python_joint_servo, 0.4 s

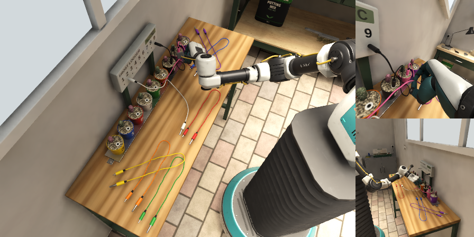R joints 3 36 90 -24 -89 114, 399 -603 124, 32 -40 -86, -33 -90 30, 0, tips 19 38 106, 19 50 108, 6 45 63, -10 43 56, -22 42 51. Torso joints 429. Base. Camera 605 250 1064, -10 -50 -86, -98 21 -1
arm.servo_j([0.061, 0.630, 1.579, -0.414, -1.546, 1.992])
arm.gripper.move(0.000)
arm.move_thumb(0.019, 0.038, 0.106)
arm.move_index(0.019, 0.050, 0.108)
arm.move_middle(0.006, 0.045, 0.063)
arm.move_ring(-0.010, 0.043, 0.056)
arm.move_little(-0.022, 0.042, 0.051)
torso.move(0.429)
base.move(0.000, 0.000, 0.000)

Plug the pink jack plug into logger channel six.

arm.servo_j([0.047, 0.653, 1.620, -0.390, -1.577, 1.988])
arm.move_thumb(0.020, 0.050, 0.099)
arm.move_index(0.022, 0.039, 0.100)
arm.move_little(-0.022, 0.041, 0.051)
